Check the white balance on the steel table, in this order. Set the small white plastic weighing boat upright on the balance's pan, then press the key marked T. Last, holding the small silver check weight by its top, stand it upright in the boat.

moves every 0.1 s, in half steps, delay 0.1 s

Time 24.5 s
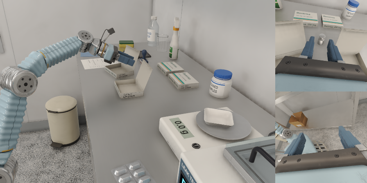C527 R391608259565550557552526418094e306590289 L500594508592537506507499400038e403592442

L547494498503514488500
L532494498503510490500
hold
hold
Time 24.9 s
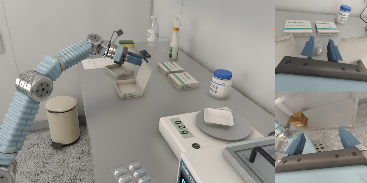C527 R391608260565550557552526418094e306590289 L509594508595532499499500400038e409596445

hold
L498496501
hold
hold
hold
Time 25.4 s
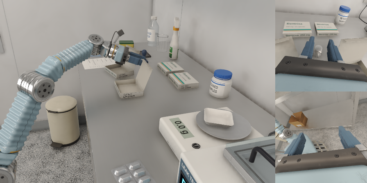C527 R391608260565550557552526418094e306590289 L510594508595531499498500400038e410596445

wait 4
L504510502
L512524503
L518534504
L517532502
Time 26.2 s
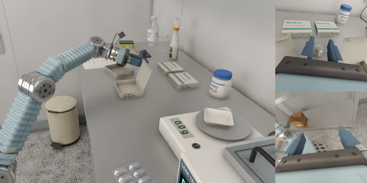C527 R391608259565550557552526418094e306590289 L511597508595531499498500400038e410596445

L510524500
L507518499
L502508499
hold
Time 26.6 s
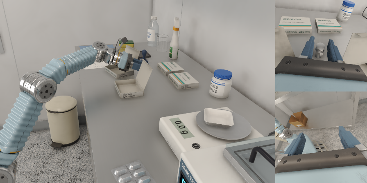C527 R391608260565550557552526418094e306590289 L514602508595531499498500400038e412597445

hold
L497496500498500501500
hold
hold
hold
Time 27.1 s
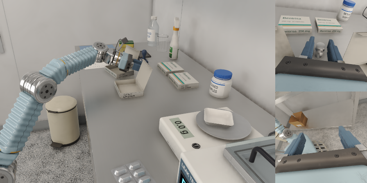C527 R391608260565550557552526418094e306590289 L514602508595531498498500400038e412597445

L497496500500500500476
hold
hold
hold
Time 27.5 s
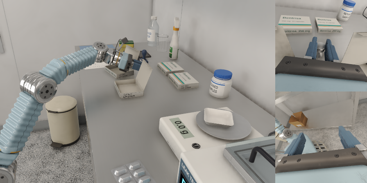C527 R391608260565550557552526418094e306590289 L514602508595531498498500400024e412597445

L493484501
L486466501
L467446503502504499500
L444436506502510499500
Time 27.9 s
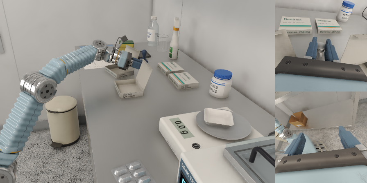C527 R392608260565550557552526418094e306590289 L511598509595532498498500400024e411597446

L421434506500520497500
L401440507499528498500
L410450479499536498500
L441456437502538499500
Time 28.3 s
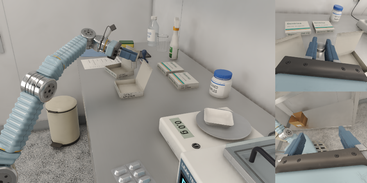C527 R391607260565550557552526418094e306590289 L495587509593531483482500402024e410600452

L481460395502538499500
L509466376500532500500
R497498500 L525472371500530500500
L530474370500528500500
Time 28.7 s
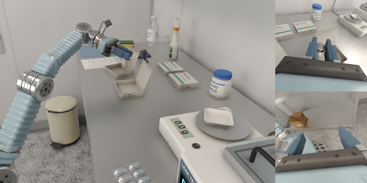C527 R391608260565550557552526418094e306590289 L494582491589531465464500407024e408597449

L530472370500528500500
L528472371499528498500
L532474373499526498500
L535476376500522500500
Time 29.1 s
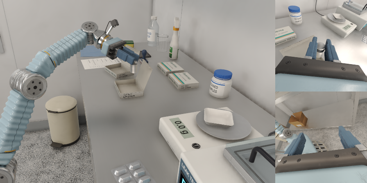C527 R391608260565550557552526418094e305590289 L501577464580531449446500416024e404592441

L542480378500516500500
L548482380500510500500
L558484386499502498500
L565488392499494498500
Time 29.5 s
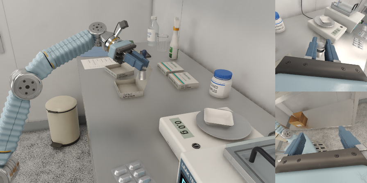C527 R391608259565550557552526418094e305590289 L510575442576531443440500420024e404590437

L572492397499484498500
L580498404500476500500
L584498406500472500500
L585500410500470500500
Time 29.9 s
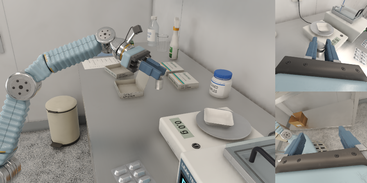C527 R391608259565550557552526418094e305590289 L523575425581532451449500414024e405590434

L580498417500472497500
L573496425500474497500
L564496432500476497500
L554496442499480498500
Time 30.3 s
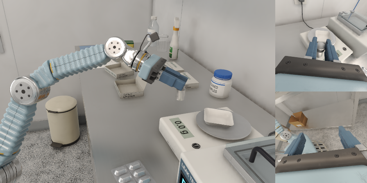C527 R391608259565550557552526418094e305590289 L539575409589532468466500406024e415591426

L544496453499484498500
L536496464499486498500
L521496475
L509496488
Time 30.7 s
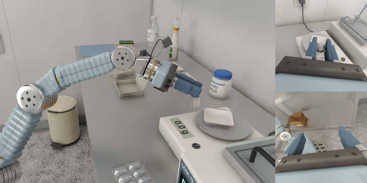C527 R391608259565550557552526418094e305590289 L547576401592531476475500403024e422594420

hold
L498496501
hold
L502496499
L516498498500498500500
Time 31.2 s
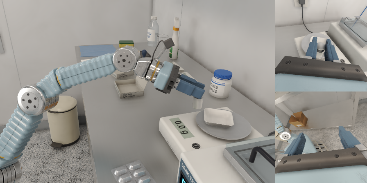C527 R391608259565550557552526418094e305590289 L547576400592531476475500403024e422594419

L532502492
L550506489
L554510488500498497500
L548518490
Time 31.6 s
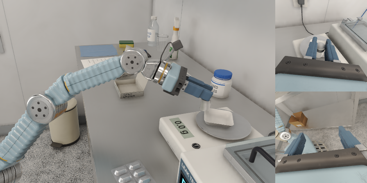C527 R391608259565550557552526418094e305590289 L555577399592532478476500403024e434601414

L537524492
L525526496
L513526497
L504520499
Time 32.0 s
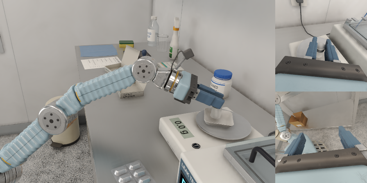C527 R391608259565550557552526418094e305590289 L561582397593531478477500403024e438606412

L500514500
hold
hold
hold
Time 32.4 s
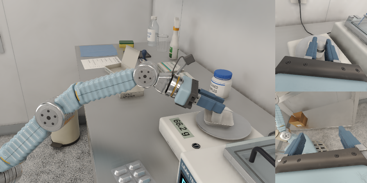C527 R391608259565550557552526418094e305590289 L562585397593530478477500403024e436604413

L497498500500500500526
hold
hold
hold
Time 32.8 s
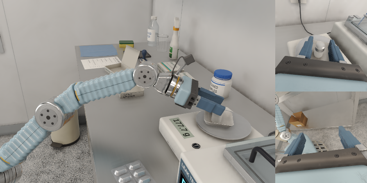C527 R391608259565550557552526418094e305590289 L562585397593530478477500403050e436603413

hold
hold
L494488502500502500500
L481472505500504500500
